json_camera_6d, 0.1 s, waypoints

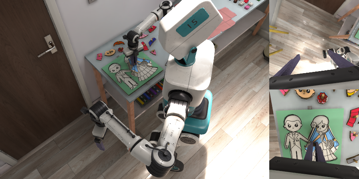R -4 -186 1599, 3 54 84, 86 -44 25, 10. L -134 223 1096, 2 55 84, 28 -81 52, 128. Base. Camera 1304, -2 -54 -84
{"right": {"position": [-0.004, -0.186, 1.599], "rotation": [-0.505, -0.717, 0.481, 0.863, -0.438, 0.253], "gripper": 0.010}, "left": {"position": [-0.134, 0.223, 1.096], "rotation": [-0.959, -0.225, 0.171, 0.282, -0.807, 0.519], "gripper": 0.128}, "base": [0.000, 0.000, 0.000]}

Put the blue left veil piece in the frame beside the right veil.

{"right": {"position": [-0.011, -0.169, 1.610], "rotation": [-0.500, -0.720, 0.482, 0.866, -0.429, 0.257], "gripper": 0.000}, "left": {"position": [-0.134, 0.223, 1.097], "rotation": [-0.959, -0.226, 0.171, 0.282, -0.808, 0.518], "gripper": 0.128}, "base": [0.000, 0.000, -0.001]}
